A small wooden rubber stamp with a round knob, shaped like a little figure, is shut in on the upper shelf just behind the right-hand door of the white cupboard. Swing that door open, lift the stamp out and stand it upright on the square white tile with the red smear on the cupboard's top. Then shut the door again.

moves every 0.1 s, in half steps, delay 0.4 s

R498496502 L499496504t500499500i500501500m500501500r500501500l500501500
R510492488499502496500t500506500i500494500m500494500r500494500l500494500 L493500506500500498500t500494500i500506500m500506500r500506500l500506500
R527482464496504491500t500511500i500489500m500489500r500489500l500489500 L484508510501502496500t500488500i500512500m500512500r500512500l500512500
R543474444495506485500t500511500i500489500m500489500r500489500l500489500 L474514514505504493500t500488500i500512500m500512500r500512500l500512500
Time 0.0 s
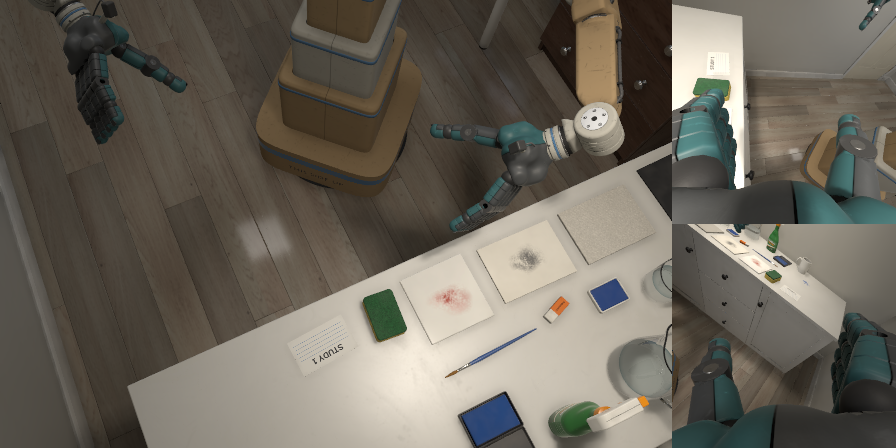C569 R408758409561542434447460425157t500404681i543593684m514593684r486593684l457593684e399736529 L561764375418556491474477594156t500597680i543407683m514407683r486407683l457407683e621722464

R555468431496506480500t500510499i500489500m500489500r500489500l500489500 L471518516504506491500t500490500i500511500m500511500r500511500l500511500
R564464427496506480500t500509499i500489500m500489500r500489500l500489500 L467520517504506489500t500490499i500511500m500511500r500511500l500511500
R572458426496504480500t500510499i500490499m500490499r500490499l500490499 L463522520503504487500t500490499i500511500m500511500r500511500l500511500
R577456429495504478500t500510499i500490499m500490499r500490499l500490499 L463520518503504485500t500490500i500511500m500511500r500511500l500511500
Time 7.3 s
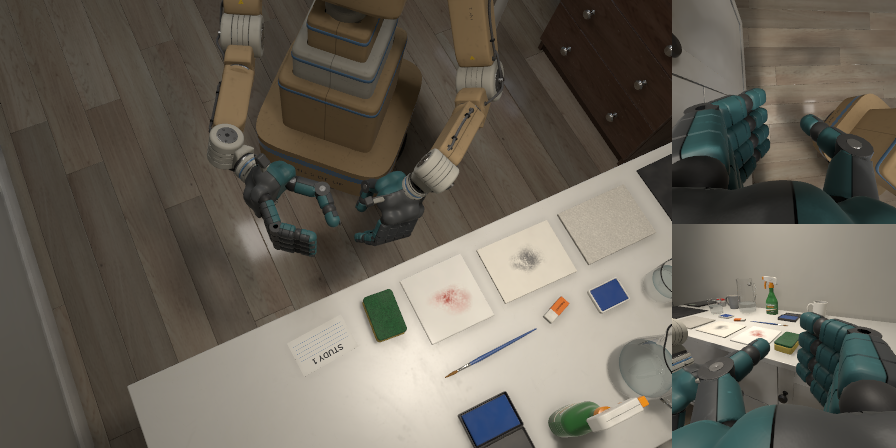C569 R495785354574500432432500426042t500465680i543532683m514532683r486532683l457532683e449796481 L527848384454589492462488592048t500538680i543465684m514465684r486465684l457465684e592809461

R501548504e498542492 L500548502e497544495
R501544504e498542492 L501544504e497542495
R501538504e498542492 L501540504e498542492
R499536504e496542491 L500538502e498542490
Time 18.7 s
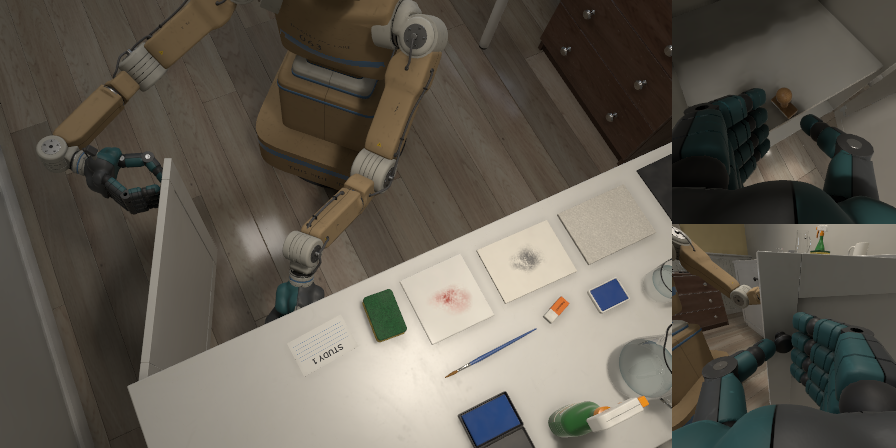C569 R394850403596509473473500404023t500474678i543522682m514522682r486522682l457522682e377845491 L484881313495572431400500507048t500538680i543465684m514465684r486465684l457465684e532858423

L497512466
L495516456
L494518454
L498514460
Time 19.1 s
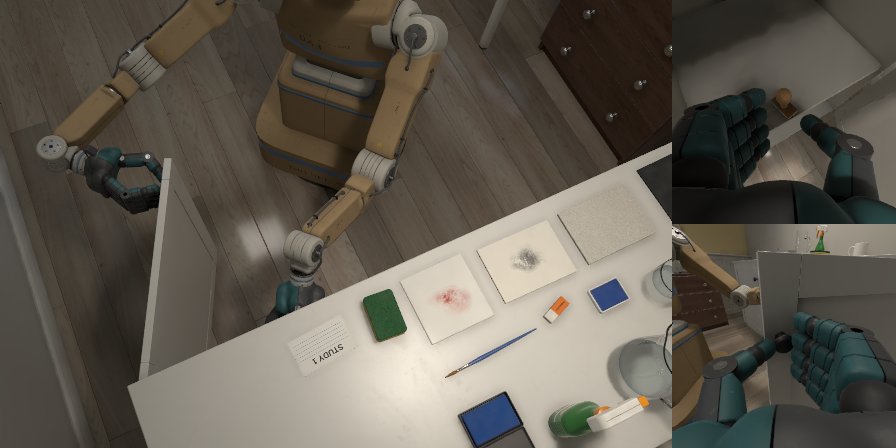C569 R394850403596509473472500404023t500474678i543522682m514522682r486522682l457522682e377845491 L484881313495572431400500508048t500538680i543465684m514465684r486465684l457465684e532859423

L500510469
L502504481
L502502491
L502498498
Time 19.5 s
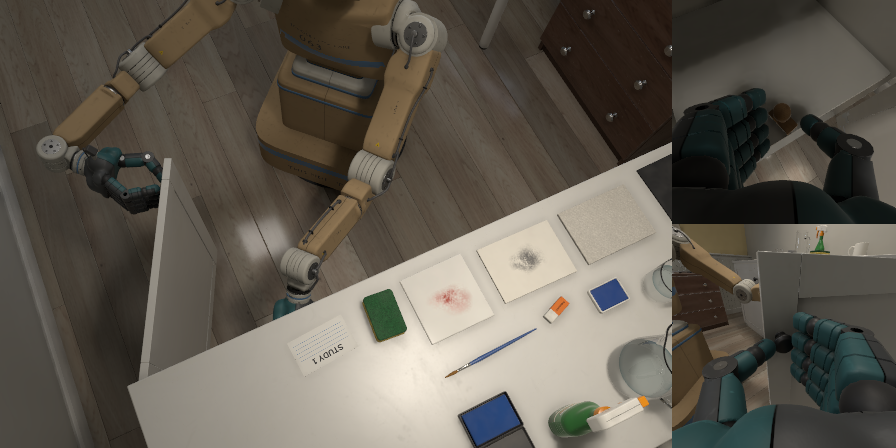C569 R394850403596509473472500404023t500474678i543522682m514522682r486522682l457522682e377845491 L482886303495572431400501508048t500538680i543465684m514465684r486465684l457465684e530851419

hold
hold
hold
Lt500498500i500503500m500503500r500503500l500503500
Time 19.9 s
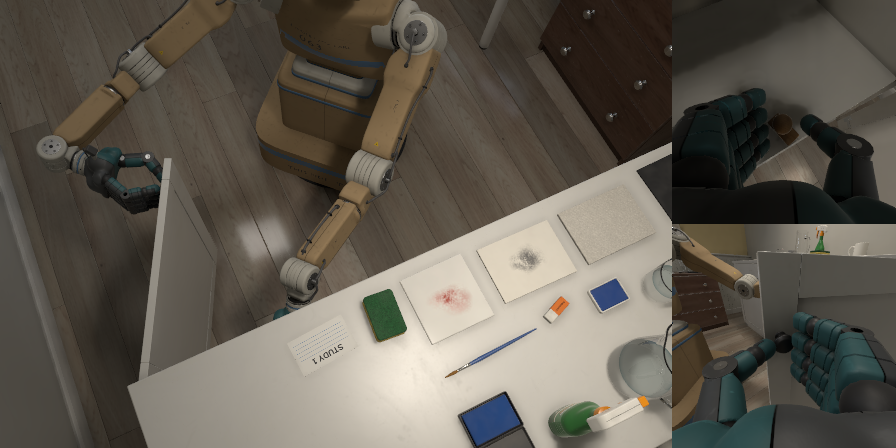C569 R394850403596509473472500404023t500474678i543522682m514522682r486522682l457522682e377845491 L482888298495572431400500508048t500538680i543465684m514465684r486465684l457465684e528845416

Lt500492500i500509500m500509500r500509500l500509500
Lt500488500i500512500m500512500r500512500l500512500
Lt500488500i500512500m500512500r500512500l500512500
Lt500489500i500506500m500506500r500506500l500506500
Lt500495500i500505500m500505500r500505500l500505500
Lt500497499i500502499m500502499r500502499l500502499
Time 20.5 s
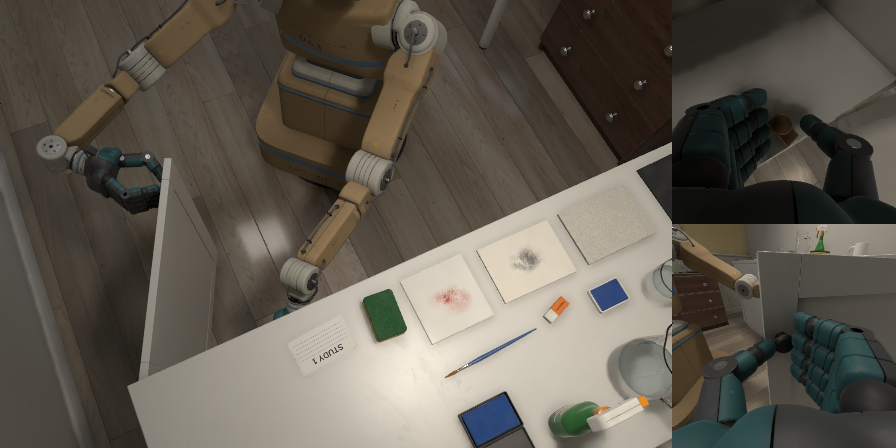C569 R394850403596509473472500404023t500474678i543522682m514522682r486522682l457522682e377845491 L482888298495572431400500508043t500537680i543468684m514468684r486468684l457468684e528845415

Lt500488495i500506498m500506498r500506498l500506498
L503494504t500479491i500509496m500509496r500509496l500509496
L504486507t500478491i500509497m500509497r500509497l500509497
L504478511t500477490i500511496m500511496r500511496l500511496
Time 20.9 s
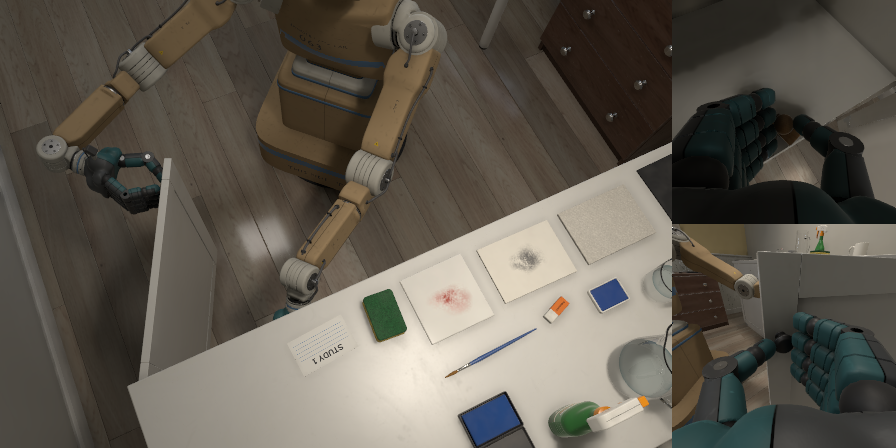C569 R394850403596509473472500404023t500474678i543522682m514522682r486522682l457522682e377845491 L482888298495572431400500508023t500527681i543478684m514478684r486478684l457478684e528845415

L499476525500502500500
L492476539500504500500
L490478557500504500500
L492478569500506500500
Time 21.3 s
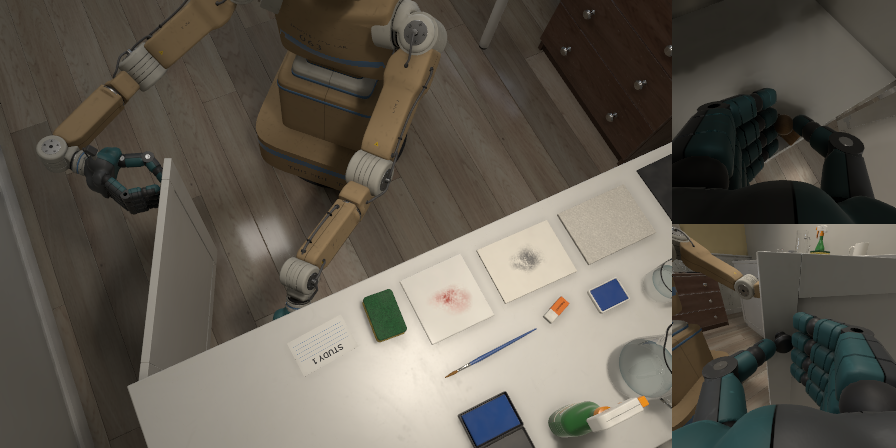C569 R394850403596509473473500404023t500474678i543522682m514522682r486522682l457522682e377845491 L482887299495572431400500508020t500525679i543480683m514480683r486479683l457480683e528846416

R504498501 L498476580502510500500
L507470584502514502500
L517462582500516502500
L522458575502516500500
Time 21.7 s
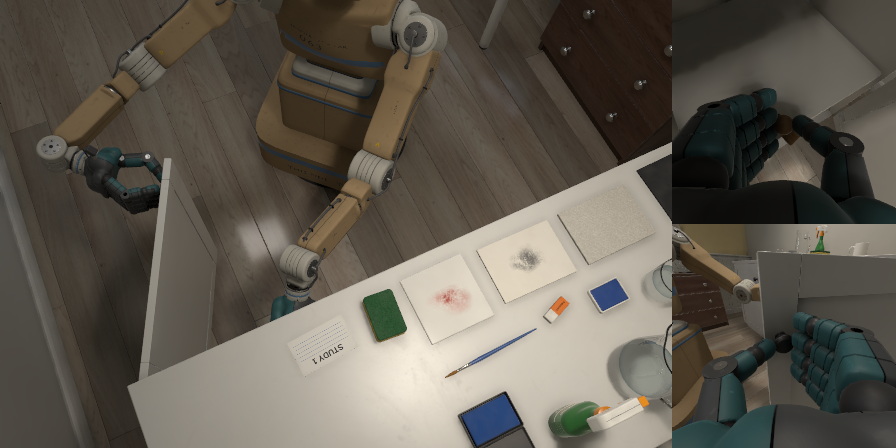C569 R394850403596509473473500404023t500474678i543522682m514522682r486522682l457522682e377845491 L480882306493572431401500510019t500525679i543480683m514480683r486480683l457480683e530853420

L521458561502514500500
L520462545502512500500
L514476526
hold
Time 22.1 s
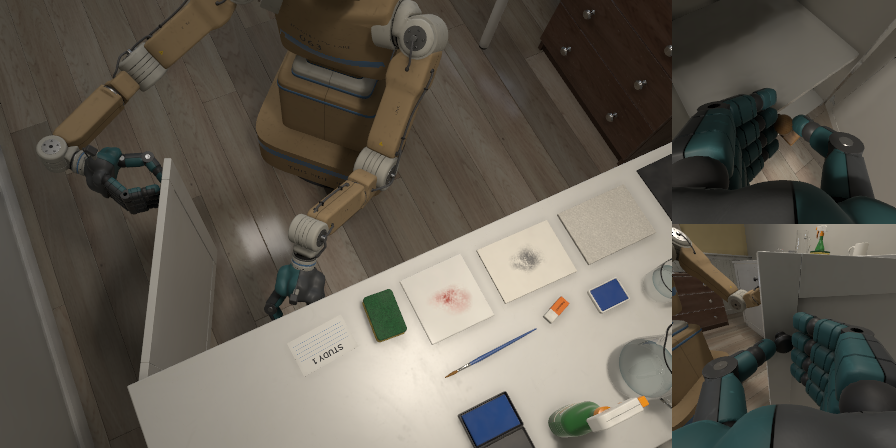C569 R394850403596509473472500404023t500474678i543522682m514522682r486522682l457522682e377845491 L482876324486572432402500520019t500525679i543480683m514480683r486480683l457480683e535865429

hold
hold
L512478520500504500500
L524456538500510500500
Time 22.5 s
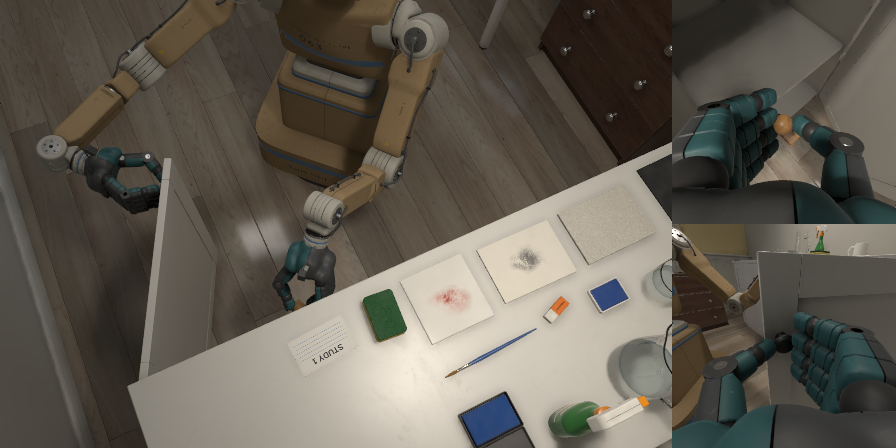C569 R394850403596509472472500404022t500474678i543522682m514523682r486522682l457522682e377845491 L485869334481572433404500528019t500525679i543480683m514480683r486480683l457480683e539869431

L535440550500514500500
L542432556502516500500
L547424560502518500500
L551416557502518500500
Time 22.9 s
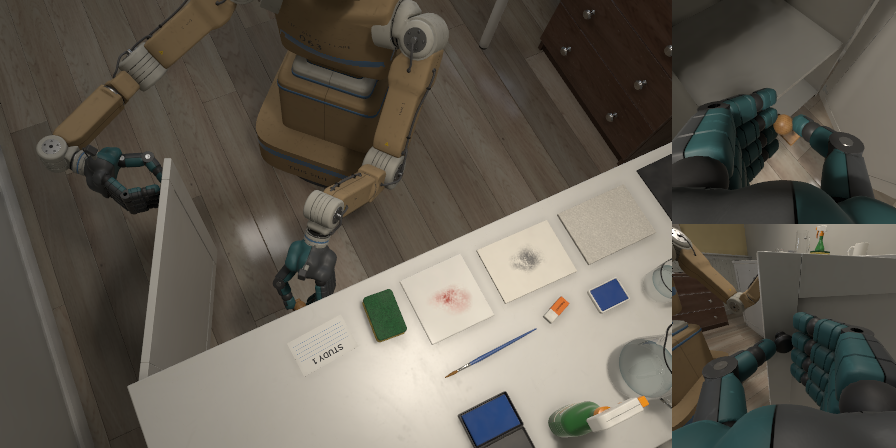C569 R394850403596509473472500404023t500474678i543522682m514522682r486522682l457522682e377845491 L486868336480572434404500529019t500525679i543480683m514480683r486480683l457480683e540869431

L552412552502516500500
L553408548502514500500
L555404538502512500500
L555400529502510500500
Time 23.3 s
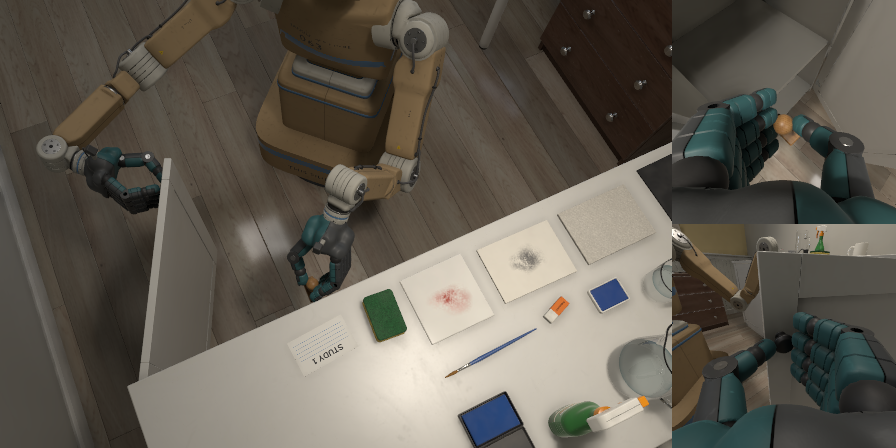C569 R394850403596509472472500404023t500474678i543522682m514523682r486522682l457522682e377845491 L494854347473572436408500540019t500525679i543480683m514480683r486480683l457480683e551867427

L556398523
L557398519500500500500
L558398512500496500500
L558398506502496502500
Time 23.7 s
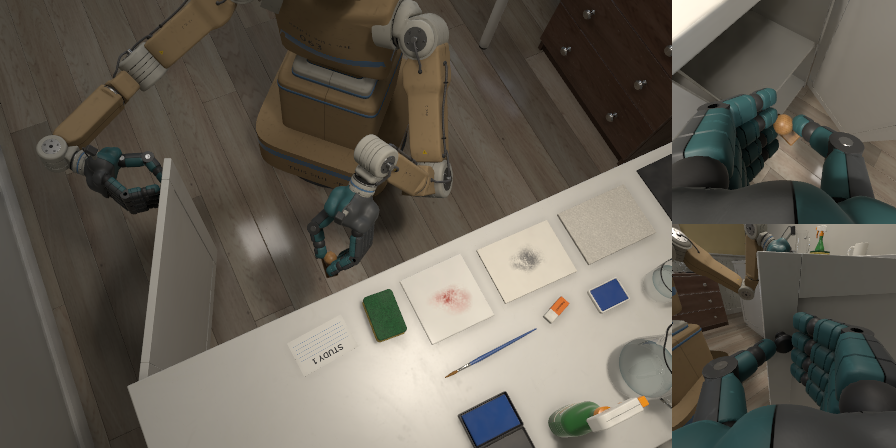C569 R394850403596509472472500404023t500474678i543522682m514523682r486522682l457522682e377845491 L505835357467572439413501549019t500525679i543480683m514480683r486480683l457480683e571853416

L561400499502494502500
L566404492500490500500
L571414479498488500500
L577426466498486500500
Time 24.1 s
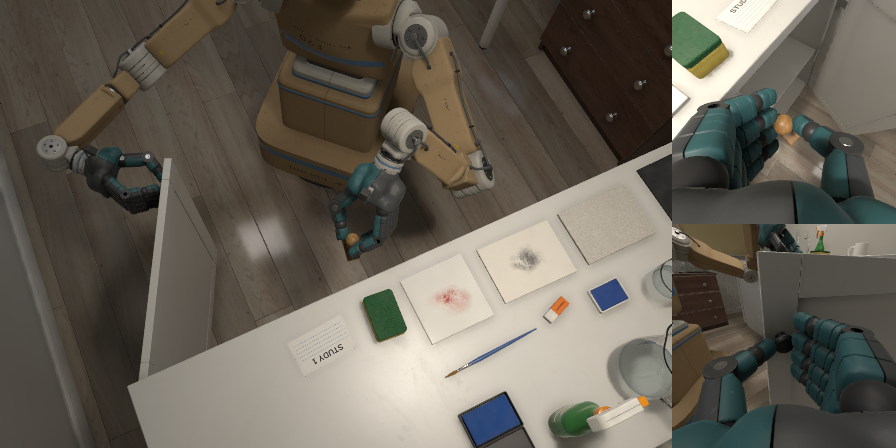C569 R394850403596509472472500404023t500474678i543522682m514523682r486522682l457522682e377845491 L517814361467572439413501549019t500525679i543480683m514480683r486480683l457480683e589829409

L584446452500484500500
L584464442500482500500
L584482433498482500500
L581492430498482498500
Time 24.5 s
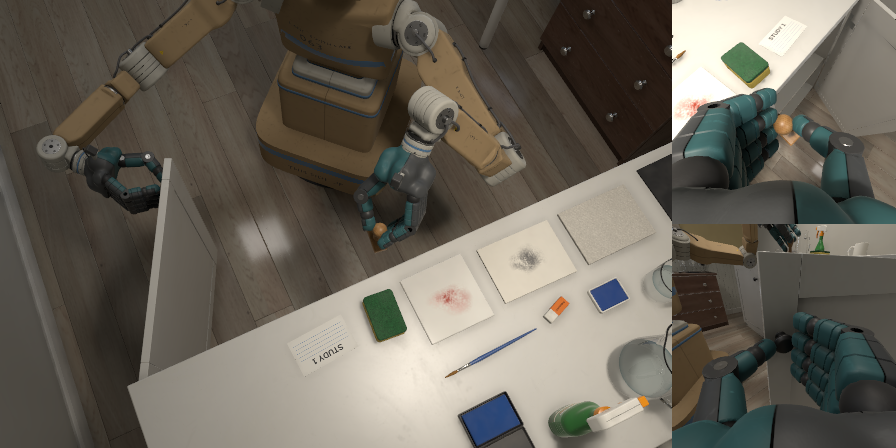C569 R394850403596509472472500404023t500474678i543522682m514523682r486522682l457522682e377845491 L530794359470572438410500543019t500525679i543480683m514480683r486480683l457480683e601809410

L574500435497484496500
L562504444495486495500
L552506456494488493500
L541506469496490493500
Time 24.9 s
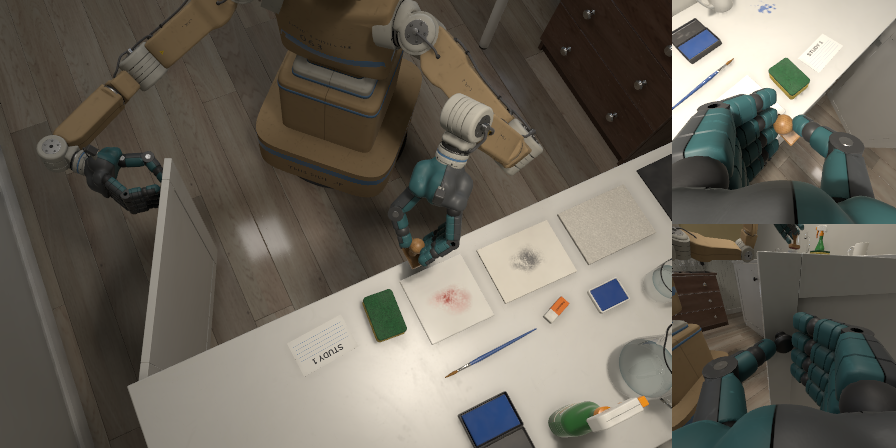C569 R394850403596509472472500404023t500474678i543522682m514523682r486522682l457522682e377845491 L548786346478573435405499532019t500525679i543480683m514480683r486480683l457480683e607802414

L521504485
L505500497t500478491m500512495r500512496
hold
hold
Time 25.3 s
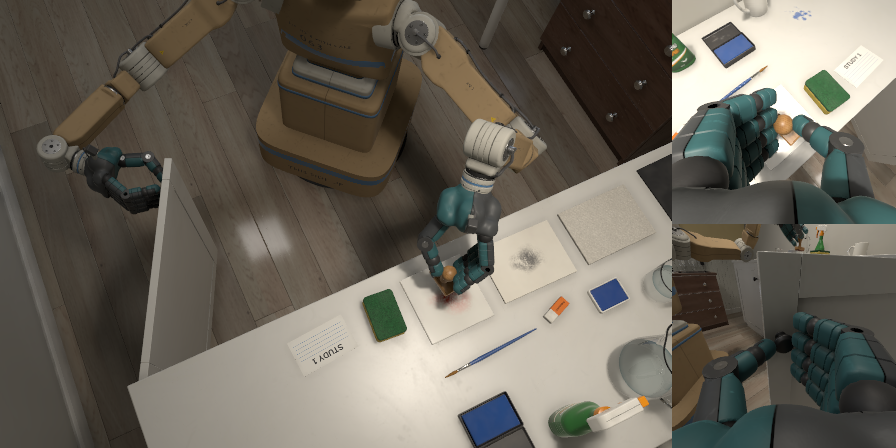C569 R394850403596509472472500404023t500474678i543522682m514522682r486522682l457522682e377845491 L562786333486573433403503523019t500525679i543480683m514480683r486480683l457480683e608802415

hold
hold
L498498502498500500500
hold
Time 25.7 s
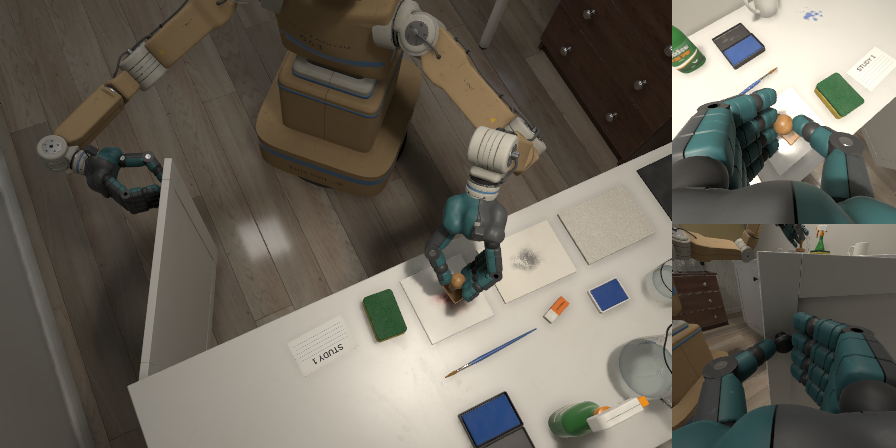C569 R394850403596509472472500404023t500474678i543522682m514522682r486522682l457522682e377845491 L565787331489572432402505521019t500525679i543480683m514480683r486480683l457480683e608802415

hold
L501496504
hold
hold
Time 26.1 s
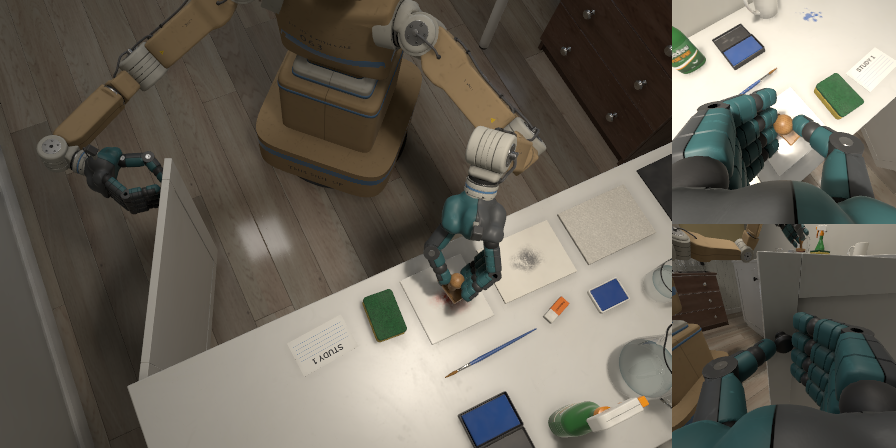C569 R394850403596509472472500404023t500474678i543522682m514523682r486522682l457522682e377845491 L565787331489572431402505520019t500525679i543480683m514480683r486480683l457480683e608802415

L499506496
L499516488
L499524488
L501526494
L500520500
L500512502
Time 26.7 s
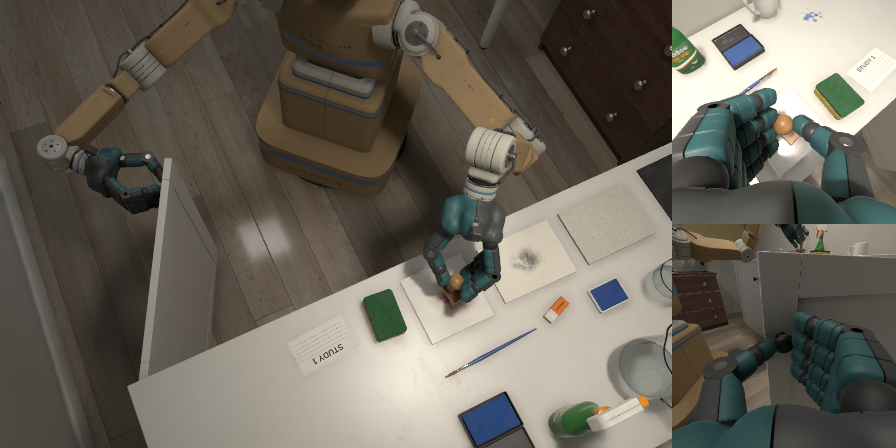C569 R394850403596509472472500404023t500474678i543522682m514523682r486522682l457522682e377845491 L564789330489572431402505520019t500525679i543480683m514480683r486480683l457480683e608803415

L500506502
L500504502
hold
hold
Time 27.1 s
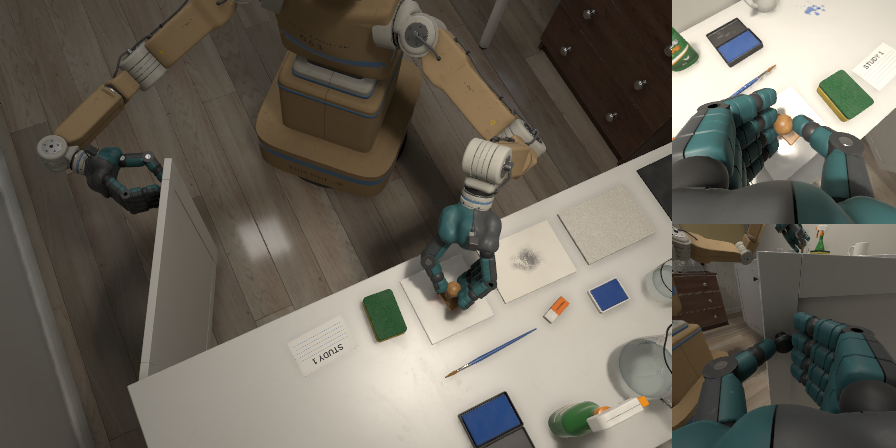C569 R394850403596509472472500404023t500474678i543522682m514523682r486522682l457522682e377845491 L564794328489572431402505520019t500525679i543480683m514480683r486480683l457480683e609806416

R513498501 Lt500489496i500505498m500506498r500506498l500505498
R523498501 Lt500499500i500499500m500499500r500499500l500499500
R535498501 Lt500501500
R543498501 Lt500501500i500499500m500499500r500499500l500499500
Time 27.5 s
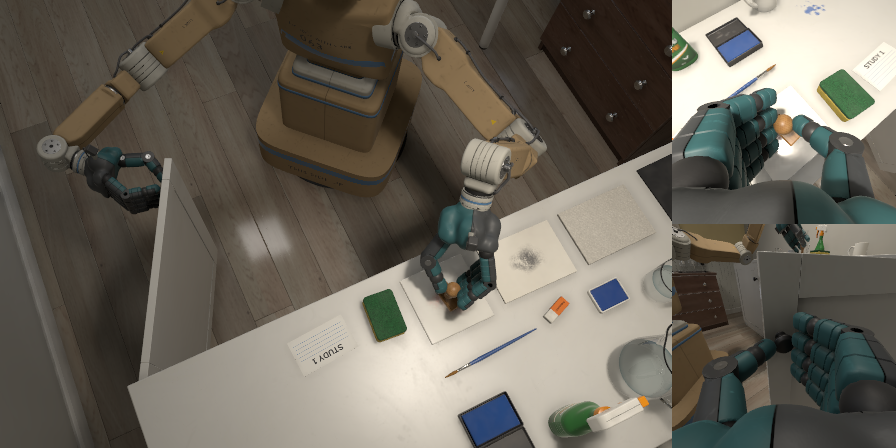C569 R394850403596509472472500404023t500474678i543522682m514523682r486522682l457522682e377845491 L564795328489572431402505520019t500525679i543480683m514480683r486480683l457480683e610806416

R555498501t500521491m500494498r500495498 Lt500502500i500498500m500498500r500498500l500498500
R563498499 Lt500502500i500497500m500497500r500497500l500498500
R573498497500502500500 Lt500510500i500490500m500489500r500489500l500490500
R582500493500506500500 Lt500517500i500485500m500485500r500485500l500485500
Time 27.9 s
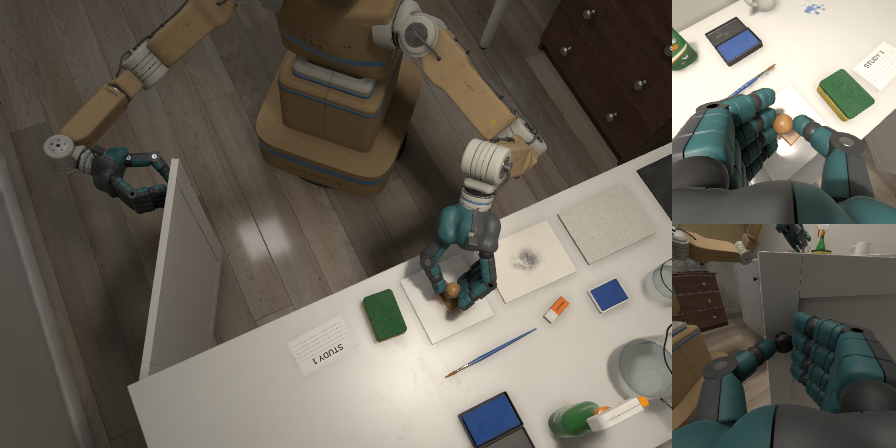C569 R399849404596509472472500404023t500474679i543522682m514522682r486522682l457522682e378848493 L564795328489572431402505520023t500527679i543478683m514478683r486478683l457478683e610806416

R594500489500508498500 Lt500520501i500482500m500482500r500482500l500482500
R597500484500508498500 L501496504t500520501i500482500m500482500r500482500l500482500
R602500479500510498500t500522491i500493498m500494498r500494498l500493498 L502490510t500520501i500482500m500482500r500482500l500482500
R607498476500514498500t500513496i500495499m500495499r500495499l500495499 L504480520t500520500i500482500m500482500r500482500l500482500
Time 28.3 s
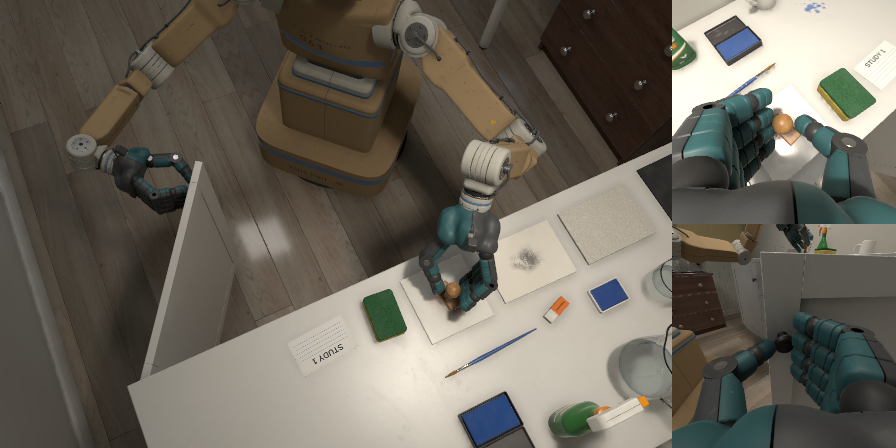C569 R414849403595509470470500405023t500474679i543522682m514522682r486522682l457522682e380855498 L564795328489572431402505521035t500532680i543471684m514471684r486471684l457471684e610807416

R605496474500516500500t500507499i500495500m500495500r500495500l500495500 L506468529500500500500t500521500i500482500m500482500r500482500l500482500
R597496474498514500500t500485509i500503503m500503503r500503503l500503503 L505466534t500521500i500482500m500482500r500482500l500482500
R558496484498510498500t500490507i500504502m500504502r500504502l500504502 L501478522t500521500i500482500m500482500r500482500l500482500
R518496496t500486507i500504502m500504502r500504502l500504502 Lt500518500i500485500m500485500r500485500l500485500
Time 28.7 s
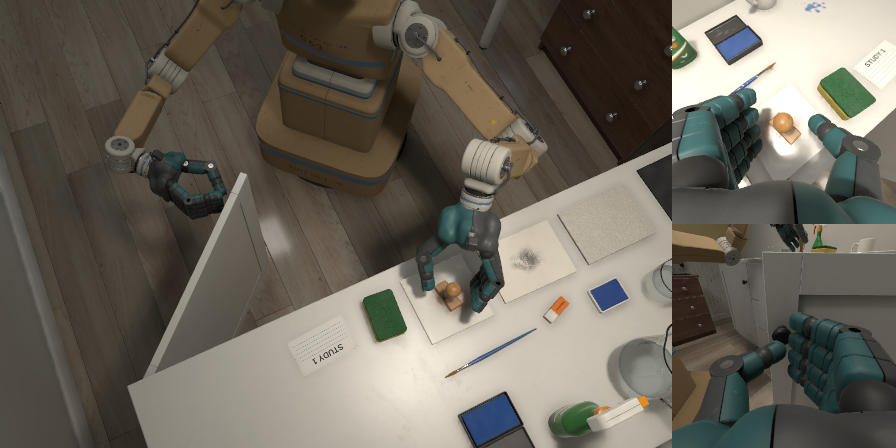C569 R435850398593508463463500407000t500491672i543517680m514517680r486517680l457517680e388865501 L564795329489572431402505520078t500553681i543449684m514449684r486449684l457449684e610806416

Rt500491504 Lt500521499i500487500m500487500r500487500l500487500
R498498502 Lt500518499i500482500m500482500r500482500l500482500
hold
R500496502 L499496504i500492499m500492499r500492499l500492499
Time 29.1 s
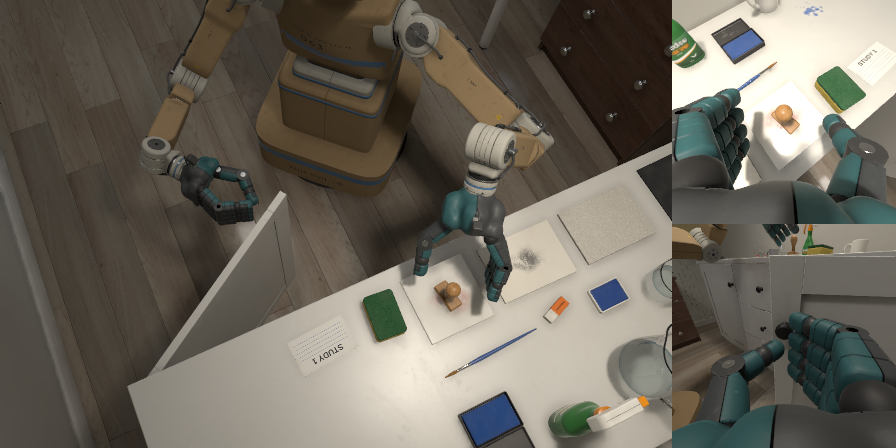C569 R451850393589508455455500411007t500486677i543518682m514518682r486518682l457518682e401874499 L565790334489572431402505520123t500576681i543427684m514427684r486427684l457427684e612802418

hold
hold
hold
hold
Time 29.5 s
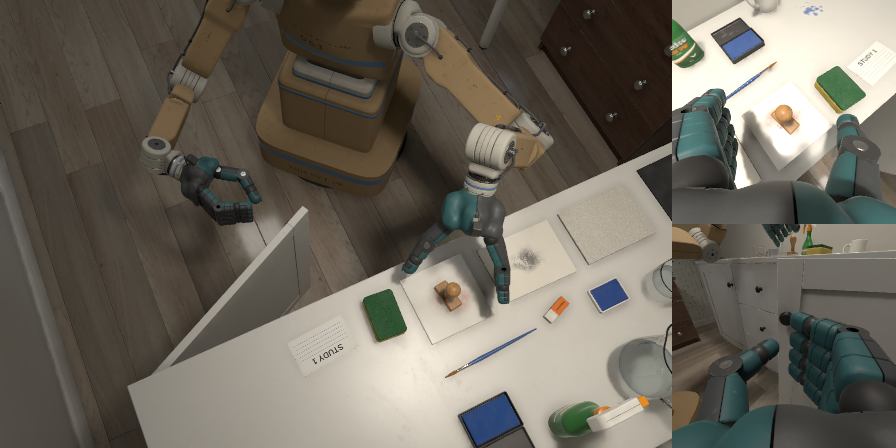C569 R451850393589508455455500411015t500479680i543519683m514519683r486519683l457519683e401875499 L565790334489572432402505520156t500595681i543407684m514407684r486407684l457407684e612802418

hold
R500496500 L501496504
R507492486 L502490510
R514486470500500498500 L501484516498500500500
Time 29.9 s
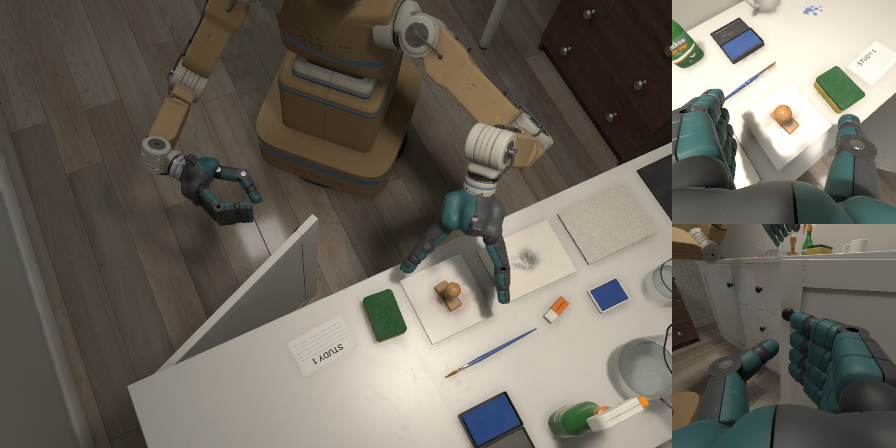C569 R451850393589508455455500411015t500479680i543519683m514519683r486519683l457519683e401875499 L565790334489572432402505520156t500597680i543407683m514407683r486407683l457407683e612802418

R520482459497500496500 L497474527496498503500
R519482453 L493468536497498505500
R521478446499502496500 L487460544497498505500
R522476440 L483458546496498503500
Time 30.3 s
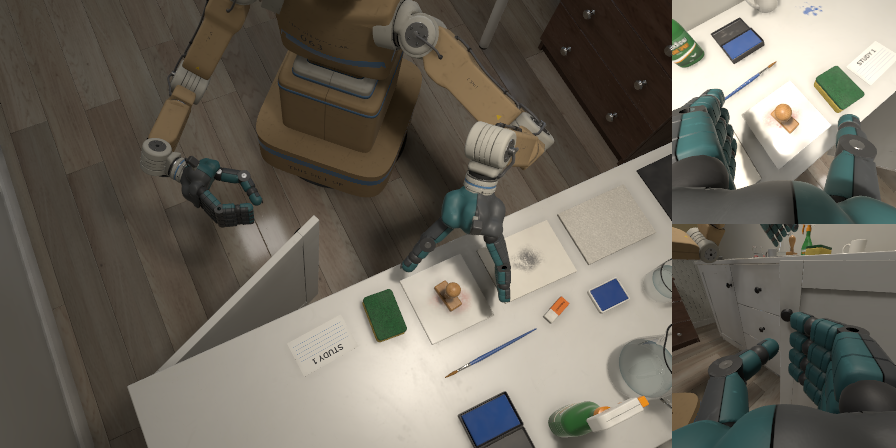C569 R452849391589507455455500411015t500478680i543519683m514519683r486519683l457519683e401874498 L565789335489572431402505520156t500597680i543407683m514407683r486407683l457407683e612802418

R526476437497502496500 L481462545496498503500
R529476441 L482466539497500505500
R529482445498504498500 L486472532
R529484453497504496500 L491478524498500502500
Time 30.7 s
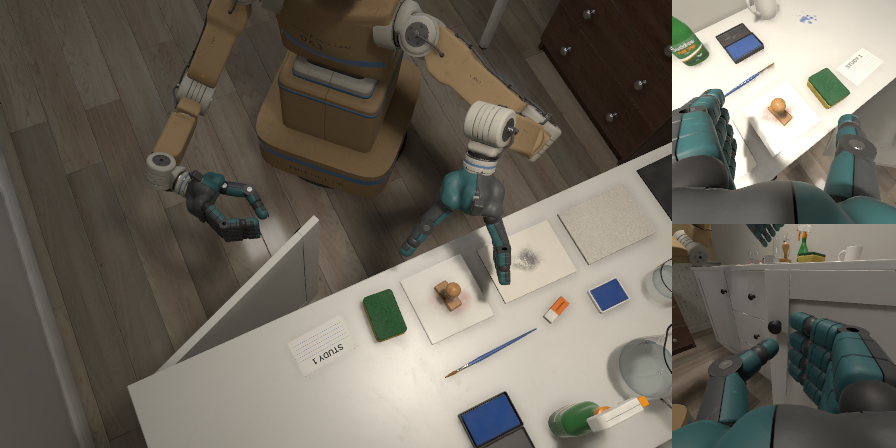C569 R457845379589504455455500411015t500478680i543519683m514519683r486519683l457519683e407872487 L563782342489570429402502518156t500596680i543407683m514407683r486407683l457407683e615798420

R531488461499504496500
R534492466500506498500 L497494505
R537494470500510500500
R539496471500514500500
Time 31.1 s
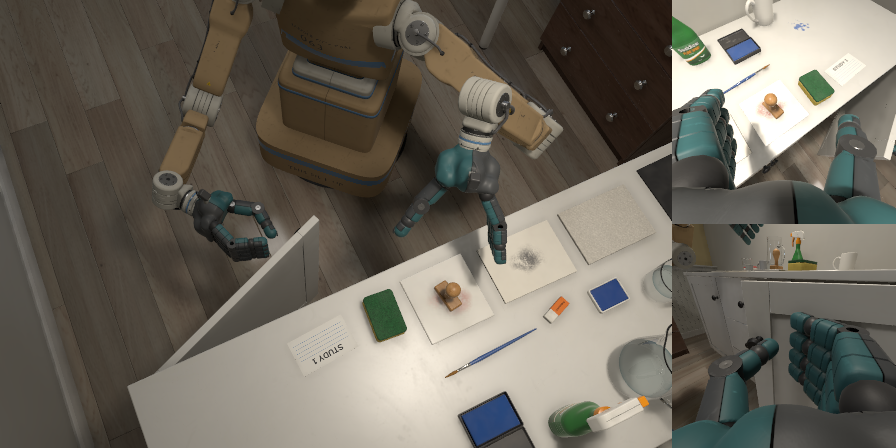C569 R463841366589501455455500411015t500478680i543519683m514519683r486519683l457519683e413867475 L560776349487568428402501518156t500597680i543407683m514407683r486407683l457407683e615794420

R544496468500516500500
R548496463500518500500
R550496457500520500500
R551496452500520500500
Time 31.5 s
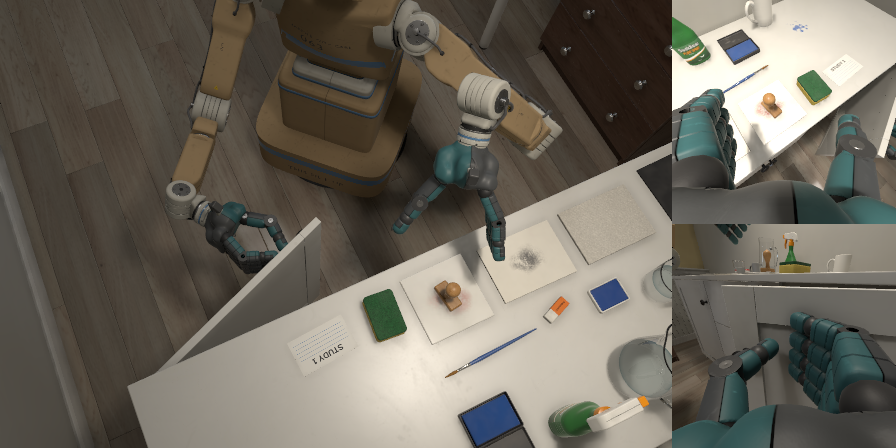C569 R471841358587500450450500413015t500478680i543519683m514519683r486519683l457519683e420865470 L559775350487568428402500517156t500596680i543407683m514407683r486407683l457407683e614794420

R549496451500520500500 L501496504
R543496452500520500500
R536496458500520500500
R533496460500518500500
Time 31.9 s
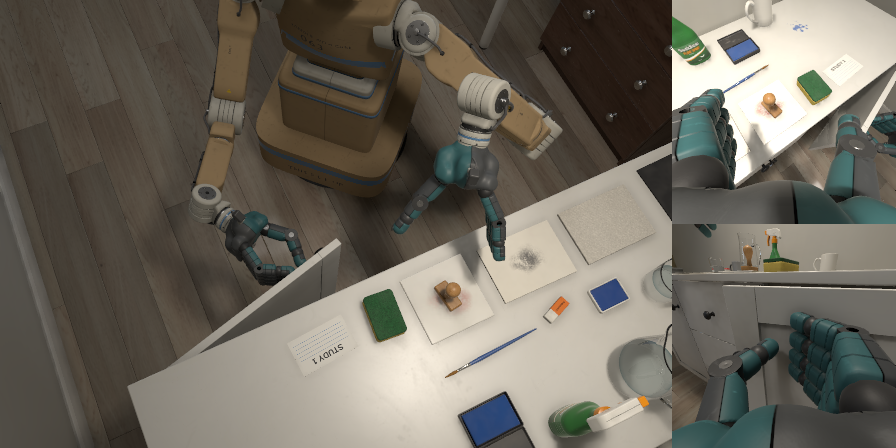C569 R481841349580500440440500420015t500478680i543519683m514519683r486519683l457519683e431866467 L559775350487568428402500517156t500597680i543407683m514407683r486407683l457407683e614794420

R527496464500514500500
R522496469500512500500
R517496476500512500500
R512496481500510500500
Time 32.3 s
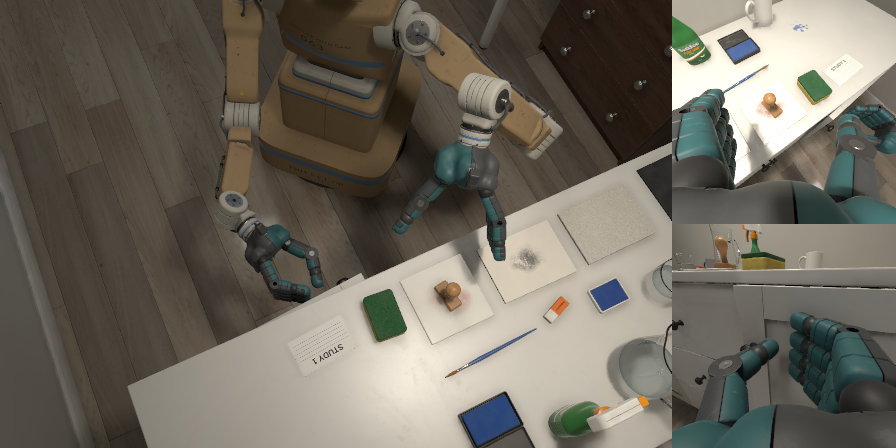C569 R490841338571500429429500429015t500478680i543519683m514519683r486519683l457519683e442865464 L560775350487568428402500517156t500597680i543407683m514407683r486407683l457407683e614794420

R509496486500508500500
R506494491
R505494495
Ri500501501m500501501r500501501l500501501 L498498502
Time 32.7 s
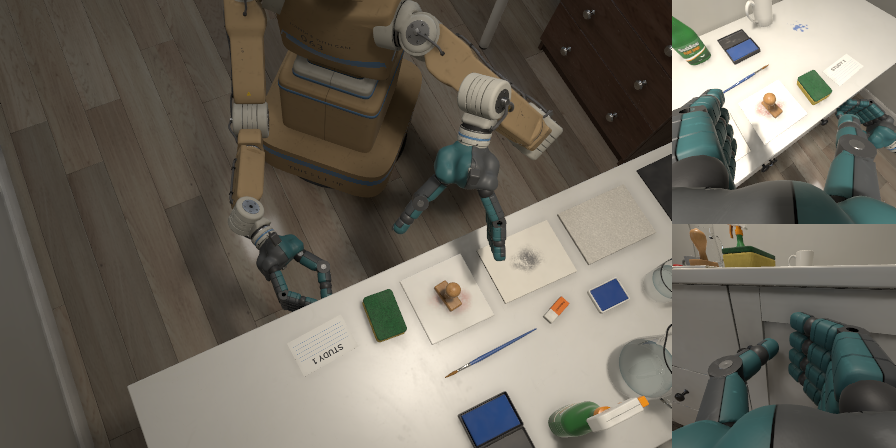C569 R495841331565500424424500435015t500478680i543519683m514519683r486519683l457519683e448862461 L560775350487568428402500517156t500597680i543407683m514407683r486407683l457407683e614794420

hold
R506494499i500503502m500503502r500503502l500503502
hold
Ri500504502m500504502r500504502l500504502
L500496502
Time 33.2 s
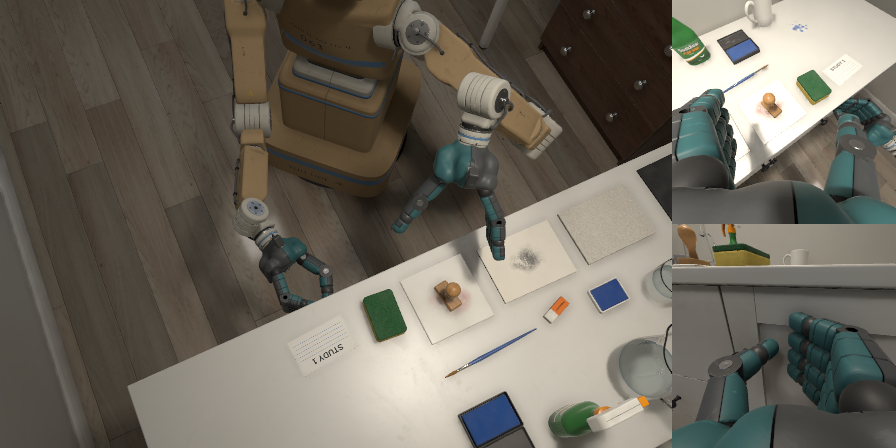C569 R496841329562500422422500438013t500478680i543517682m514517682r486517682l457517682e450861461 L559775350487568428402500518156t500597680i543407683m514407683r486407683l457407683e614794420

Ri500504502m500504502r500504502l500504502
hold
Ri500505502m500505502r500505502l500505502 L501496504
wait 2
R494492509503500504500t500495500i500511502m500511502r500511502l500511502 L498496502
R479490525505500505500t500489500i500516501m500516501r500516501l500516501
R462490543510500508500t500484500i500520499m500518499r500517499l500517499
